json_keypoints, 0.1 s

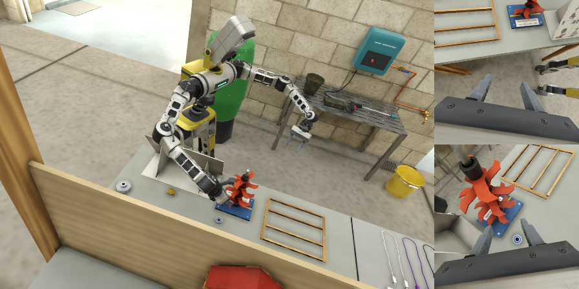R 511 -375 173, 25 61 -75, 92 -38 0, 59. L 576 145 219, 0 -50 -87, -100 1 0, 60. Base. Camera 812 -1104 1169, -37 65 -66, 76 62 18
{"right": {"points": [481.4, -448.0, 263.4, 474.4, -360.0, 172.9, 547.9, -390.3, 172.7]}, "left": {"points": [576.3, 205.0, 323.1, 535.5, 145.3, 219.2, 615.9, 144.6, 219.2]}, "base": [0.0, 0.0, 0.000]}

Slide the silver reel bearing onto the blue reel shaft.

{"right": {"points": [476.3, -447.9, 218.2, 479.4, -364.7, 123.1, 548.0, -404.9, 123.4]}, "left": {"points": [576.4, 205.0, 322.9, 535.6, 145.3, 219.1, 616.0, 144.6, 219.0]}, "base": [-0.1, 0.0, 0.000]}
